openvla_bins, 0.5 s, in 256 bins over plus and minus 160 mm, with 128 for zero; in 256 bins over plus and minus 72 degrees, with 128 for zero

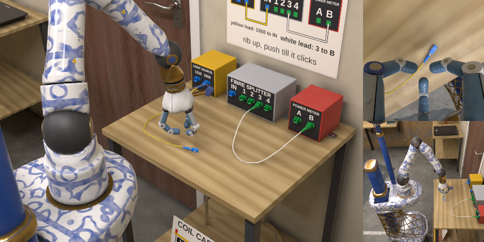R 10 31 1436, 17 81 56, -35 58 -74, 24, tips 0 -20 132, 17 10 133, -18 10 132. Base. Camera 868, -4 -84 -55

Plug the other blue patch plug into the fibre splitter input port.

120 141 131 124 130 132 44 128 128 128 128 128 128 128 128 128 128 128 128
